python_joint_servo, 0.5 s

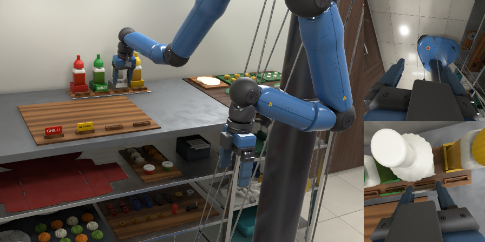R joints 70 28 69 -4 -83 14, 261 -767 64, 2 -26 -97, -100 -9 0, 55. L joints 0 -33 145 0 -112 0, 222 216 114, 0 0 -100, 0 -100 0, 94. Torso joints 753. Base. Camera 779 1113 673, -37 -85 -38, -92 38 7
right.servo_j([1.229, 0.492, 1.210, -0.064, -1.447, 0.252])
right.gripper.move(0.055)
left.servo_j([0.001, -0.577, 2.533, 0.000, -1.955, -0.002])
left.gripper.move(0.094)
torso.move(0.753)
base.move(0.000, 0.000, 0.000)

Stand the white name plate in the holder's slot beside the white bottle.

right.servo_j([1.226, 0.493, 1.154, -0.065, -1.393, 0.258])
right.gripper.move(0.051)
